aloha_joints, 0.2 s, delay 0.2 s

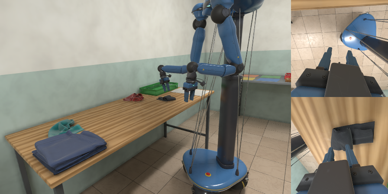R joints 28 1 92 5 -110 -72, 357 -341 107, -21 20 -96, 68 -67 -29, 37. L joints 11 -28 128 7 -98 -64, 273 225 161, 7 -11 -99, -81 -58 1, 45. Torso joints 836. Base. Camera 565 1399 505, 1 -97 -26, -100 1 -5
[0.184, -0.491, 2.241, 0.118, -1.703, -1.115, 0.48, 0.486, 0.025, 1.605, 0.088, -1.911, -1.263, 0.39, 0.836, 0.000, 0.000, 0.000]

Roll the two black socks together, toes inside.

[0.183, -0.491, 2.240, 0.118, -1.703, -1.115, 0.48, 0.428, -0.161, 1.788, 0.031, -1.717, -1.186, 0.63, 0.836, 0.000, 0.000, 0.000]
